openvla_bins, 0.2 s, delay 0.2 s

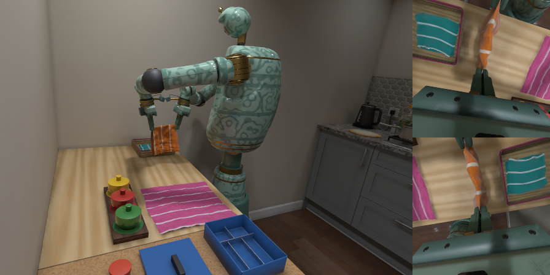R -158 -57 1323, -29 94 17, -47 -30 83, 3. L -277 -48 1259, 9 92 38, 47 30 -83, 2. Base. Camera 537, 10 -95 -28

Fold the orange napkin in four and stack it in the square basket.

129 131 117 129 122 126 12 131 133 113 128 120 126 0 130 126 120
